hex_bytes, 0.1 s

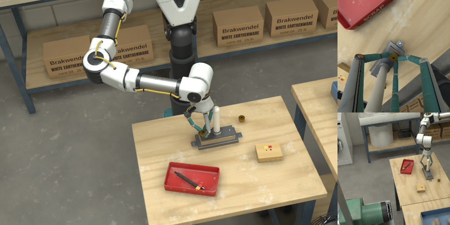R 10 1457 1239, 0 100 0, -30 0 95, 23, tips 0 -20 198, 6 16 197, -10 14 198. Camera 1519, -6 73 68, 100 8 0

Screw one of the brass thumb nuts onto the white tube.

8027FB77380D80C6C6DA38007D280183281E8057DB811800
